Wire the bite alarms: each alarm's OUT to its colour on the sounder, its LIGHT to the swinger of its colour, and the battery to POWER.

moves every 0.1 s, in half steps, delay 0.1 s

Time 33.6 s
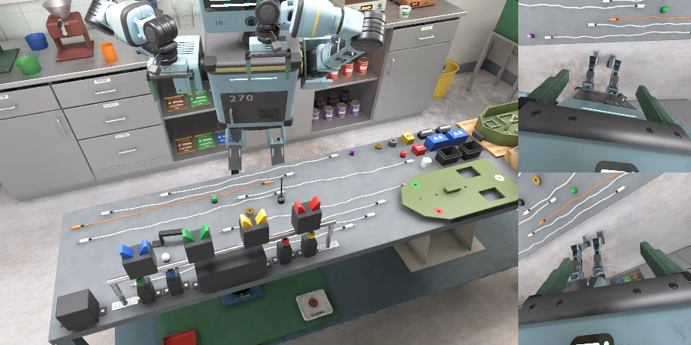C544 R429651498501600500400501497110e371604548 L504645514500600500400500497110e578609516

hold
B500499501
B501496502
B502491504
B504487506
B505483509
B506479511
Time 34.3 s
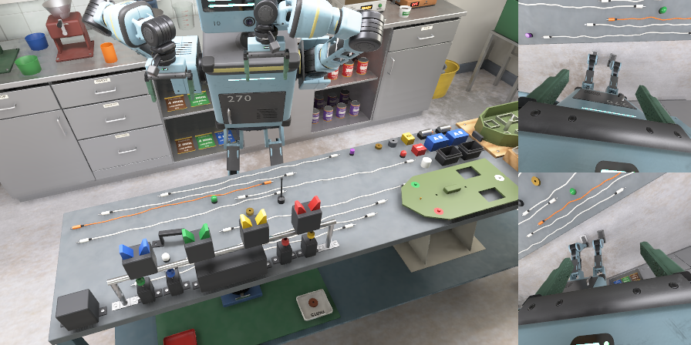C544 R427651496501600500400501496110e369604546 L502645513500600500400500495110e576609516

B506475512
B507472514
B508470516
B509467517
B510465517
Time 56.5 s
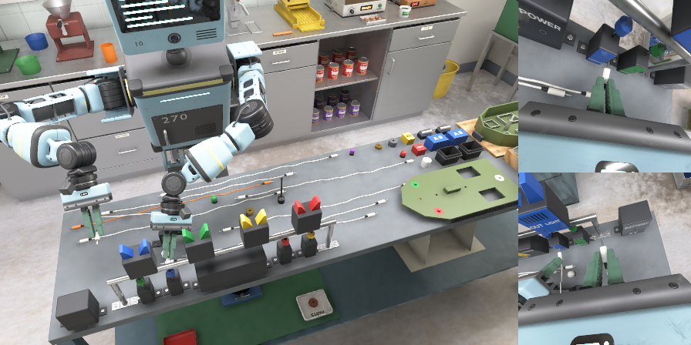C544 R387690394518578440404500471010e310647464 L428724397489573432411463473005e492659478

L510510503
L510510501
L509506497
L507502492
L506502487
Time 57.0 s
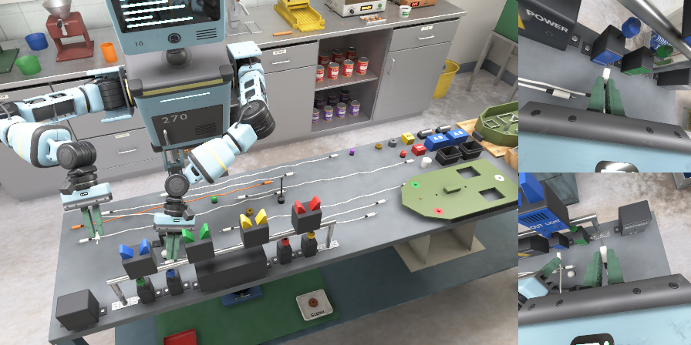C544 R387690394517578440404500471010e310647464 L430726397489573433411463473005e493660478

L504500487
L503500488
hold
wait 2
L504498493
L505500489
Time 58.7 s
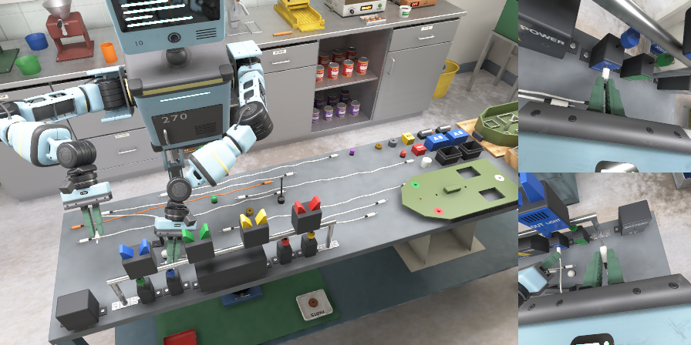C544 R387690395518578440404500472010e310647464 L431726394488574434411463474005e492661478

L516500473
hold
hold
L507500490
L501500498494496498516
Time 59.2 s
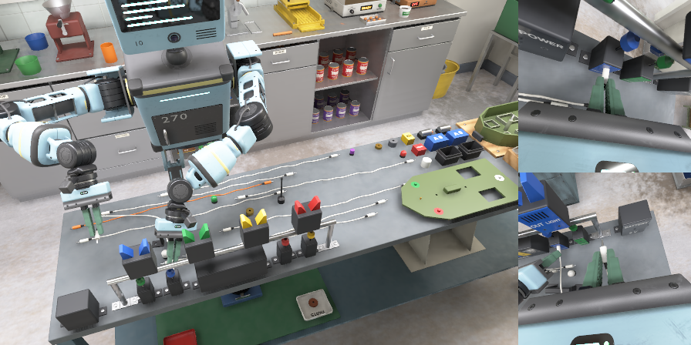C544 R387690395518578440404500472010e310647464 L431726392488574434411462474005e491662478

L500500500
hold
hold
L499496504
R502500499 L501482519
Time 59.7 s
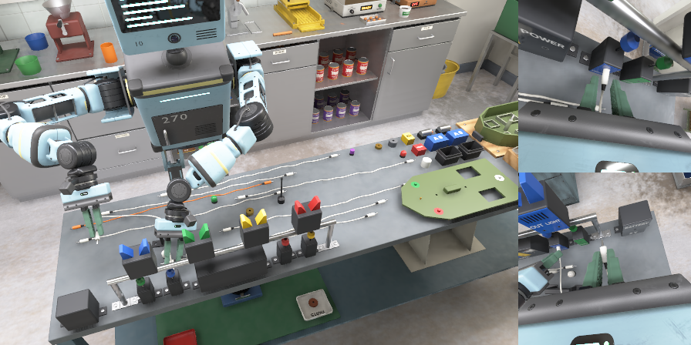C544 R387690394517578440404500471010e310647464 L431726393489573432411462473021e492662478

R504502499 L505464539
R506502500 L508446559e541442510
R506502500 L507436569
R509502498 L508432571502498499500
R513506498 L510434572503496497500
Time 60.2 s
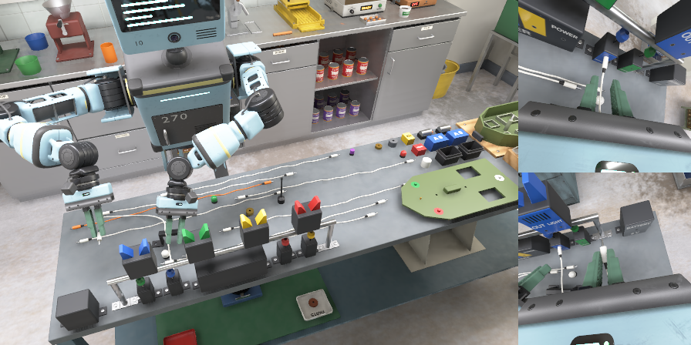C544 R389690394518578440404500471010e311646464 L432713406489573432411462473021e500651480

R524506495 L516434565505488489500
R538510492 L525438557507480483500
R542512492 L526452541508476479500
R545512490 L526466524510474480503
R545512490 L527472516512474481500
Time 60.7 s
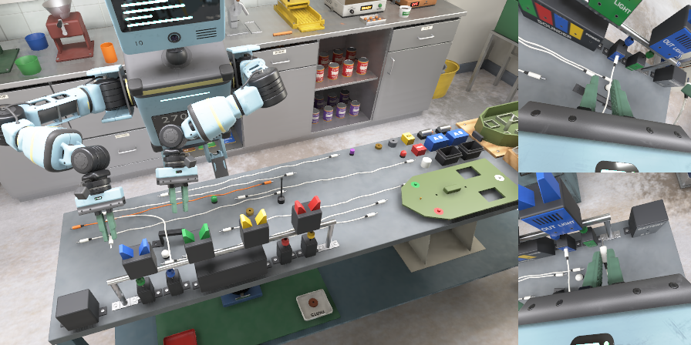C544 R397693392517578440404500472010e317646459 L438698420509576436412475459021e502635484

R547512491 L527474516513474479500
R544510492 L527476516512474481500
R542512492 L525476514513474483500
R533510493 L520482510512478487500
R523506494 L514486508507486490500
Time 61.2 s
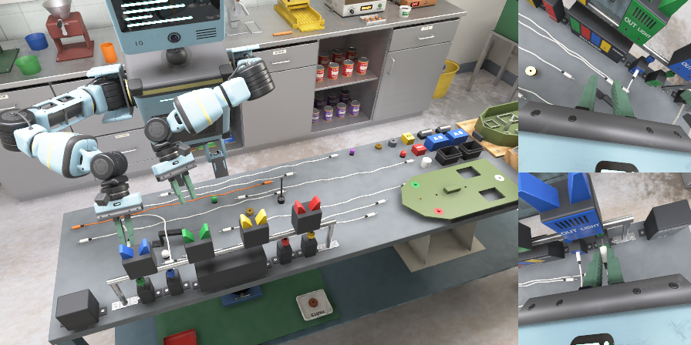C544 R409696390517578441404500472010e327646453 L445691424536579450422495437024e493630485

R511502497 L507492504504492493500
hold
hold
hold
R504500493
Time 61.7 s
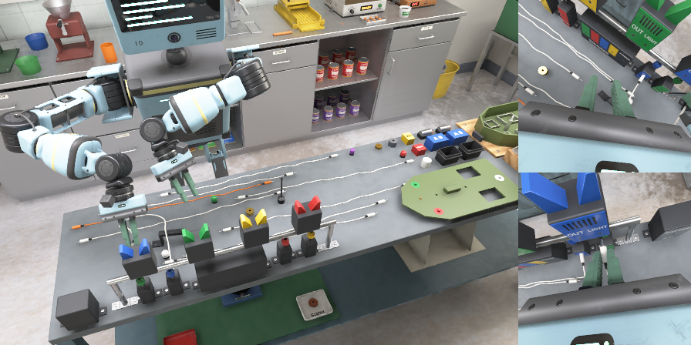C544 R411697389518578440404500472010e330646451 L446690425541579454426500433024e490629485

R506500487
R506500485
R504500487
R504500487
R503500488
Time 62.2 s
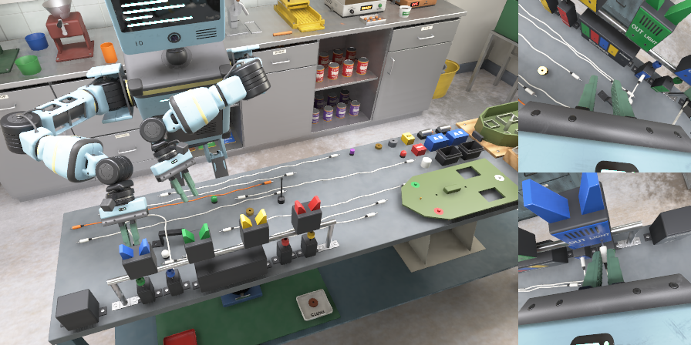C544 R412697386517578441404500472010e332646450 L446690425541579454426500433024e490629485

hold
R502500494
hold
hold
R503500490
R505500485
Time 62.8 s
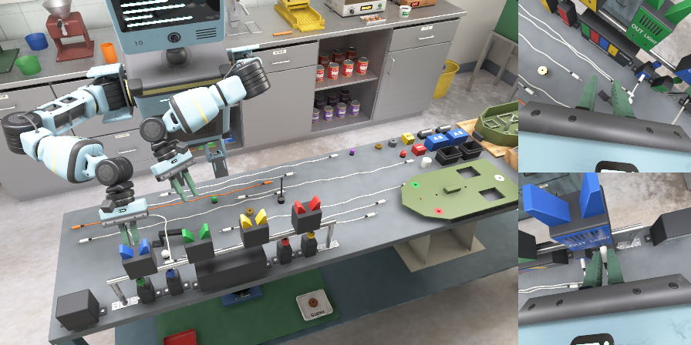C544 R412697385517579441404500471010e333646450 L446690425541579454426500433024e490629485

R506500481
R507500477
R506500473
R506500473
hold
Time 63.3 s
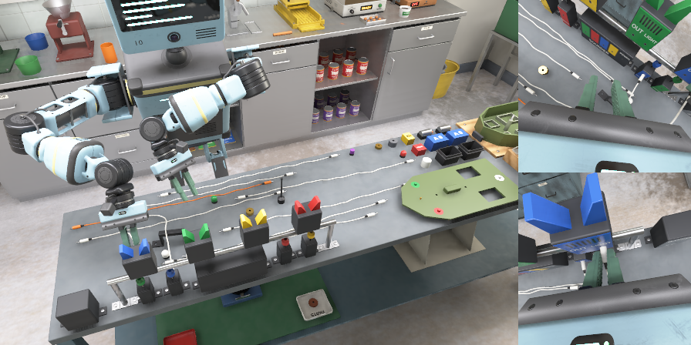C544 R413697384517580442404500471010e335647449 L446689425541579454426500433024e490629485

R505500474
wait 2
R502500486e498496501
R499502498494502498511e493494504
R500502500 L503502497
R500502500496500499500
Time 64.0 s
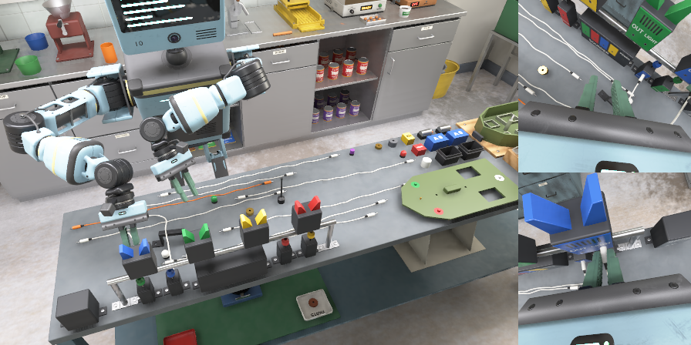C544 R413697383517579442404500471010e335646449 L446690425541579454426500433024e490629485

R499500502
R499494504 L503500503
R495484515 L529500507500494500500
R491472531 L559500511500488500500
R491462543500504500500 L585502517500482500500e558486515
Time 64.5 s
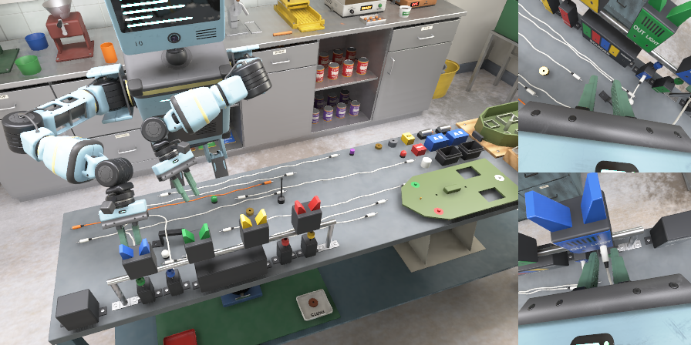C544 R413696384518578441404500471021e333645450 L447690425541579454426500433024e492629485

R494462548500508500500 L600504523500478500500e567486520
R499472546500512500500 L608504523500476500500e575492522
R505482539500518500500 L606506523500476500500e572496523
R513494533500522500500 L608510521500476500500e569496527
R519506527500526500500 L606512521500478500500
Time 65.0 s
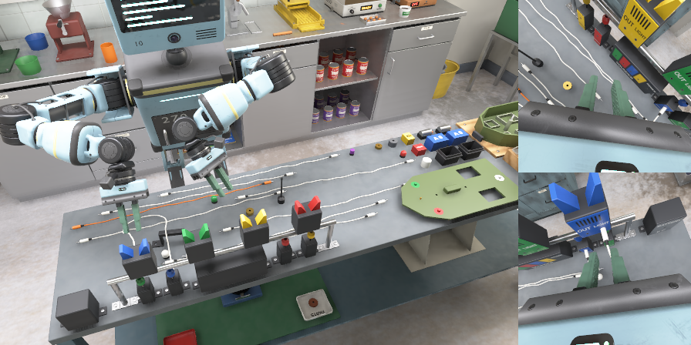C544 R411687396512578439402500480021e331640452 L475691431550579463441500419024e510626490

R522514523502530501500 L604514522502478501500
R524516524502534501503 L606514523502478501500
R525518522500534500500 L604514522500478500500
R525518522500532500500 L604514522500478500500
R525518522500532500500 L606514523500478500500
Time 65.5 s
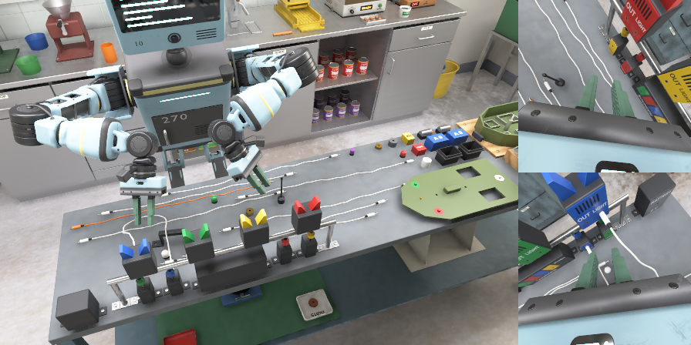C544 R417691403495578438400500508024e344639448 L503694437556579475459500409024e528628499

R525518522499532502500 L606514523501480498500e551510538
R525518522499532502500e565498492 L604514522501480498500e547510539
R525516522500532500500 L604512522500478500500e543510538
R525516522500534500500 L606514521500478500500
R525518522500532500500 L605514520500480500500
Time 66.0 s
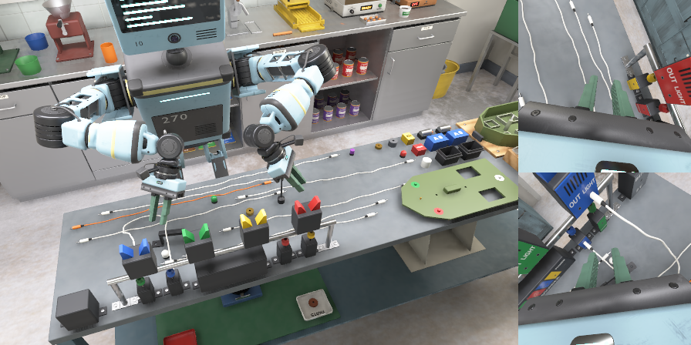C544 R424695409476578443407500538024e361639446 L531698444560579487478500403024e542631509

R525520522500532500500 L604516522500478500500
R525516522500532500500e560504503 L604512522498478499500
R525518522500532500500e562494508 L604514522500478500500
R525520520500532500500e561492514 L601518524500478500500e529532527
R526530512500534500500e561508512 L598526522501480498500e531548524
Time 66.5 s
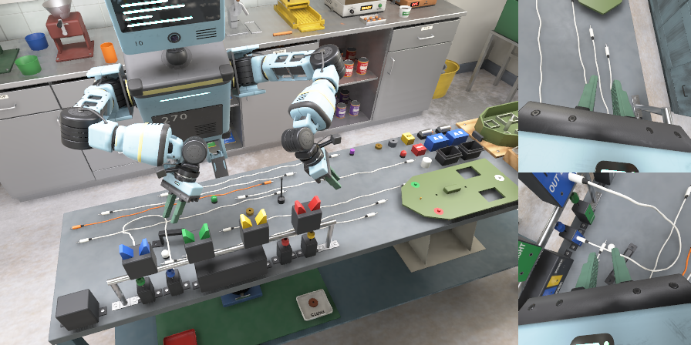C544 R431700415460578452423499564024e377640446 L559702449561579499498500400024e552636519

R526540504500534500500e561518512 L596538522501478498500
R529552492498534499500e569530514 L592550519500476500500
R530562482498534499500e571548515 L584562519500478500500
R531568474501532498500 L575568516498480499500e506546495
R527576471501530498500 L564574517498480499500e505556491
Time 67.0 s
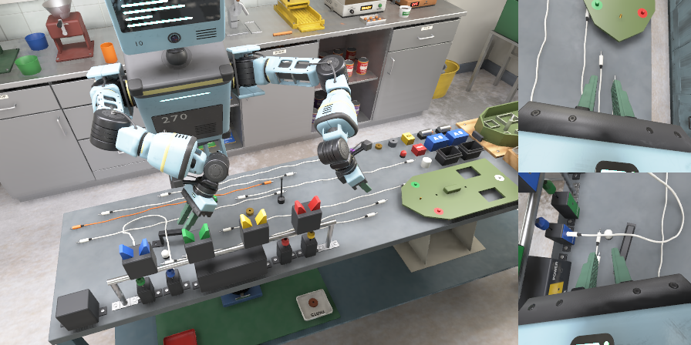C544 R438712415447578467447500585024e395647450 L584713455560579512519500402024e557647522

R525568472500526500500 L552566513500482500500e500552487
R520546475498520499500 L541546508498486499500e496532486
R510534486498512499500 L523534507
hold
hold
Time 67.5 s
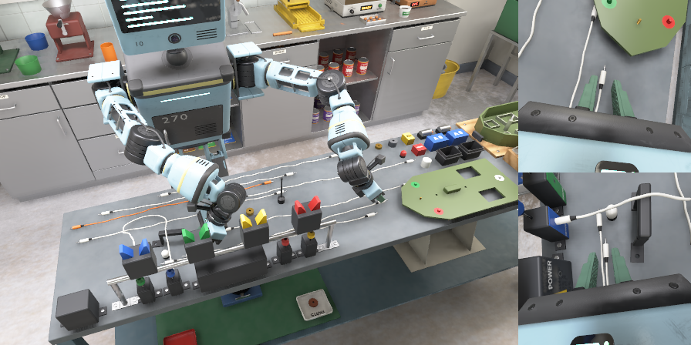C544 R444727409442579480467500594024e410664456 L597729458558579520532500405024e557658519

hold
R490514499500504500497 L508516507500498500495
R482528499500508500496 L516528511500496500494
R482530499502506501500 L514530508
R490522499500504500500 L508520502500498500500
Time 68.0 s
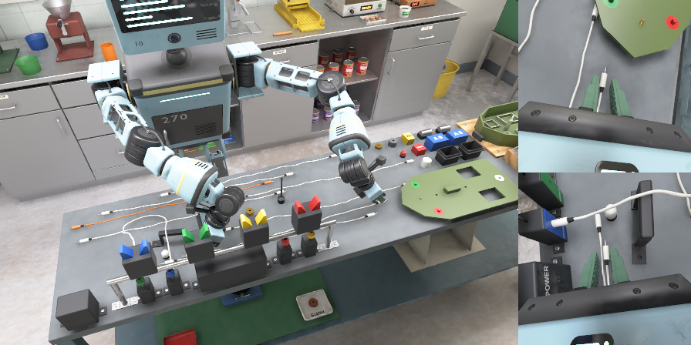C544 R442730409441579481470500595020e410666456 L599732460558579520533500406018e557660519

R493514502 L503516503
R496510505 L499510502
R498506508 L500504500
R497504510 L501502498
R497500510
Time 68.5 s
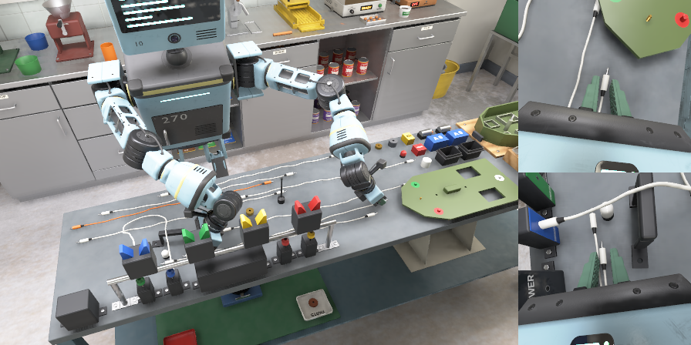C544 R440734409441579482471500596020e408668455 L600735460558579521534500406018e557662519

R499500510 L498502499
R498506506 L498506499
R499510504 L500510500
R500508500 L500508500
R500504500 L500504500
